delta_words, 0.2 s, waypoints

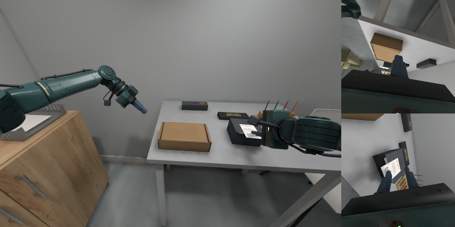R 322 287 377, 9 54 84, 7 -84 54, 36. L -122 287 496, 65 76 -1, 1 0 100, 0. Base. Camera 418, 0 52 85, 100 0 0

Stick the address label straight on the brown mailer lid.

R down 1 away 1 tipaway 0 L down 1 away 1 tipaway 0 B478514476
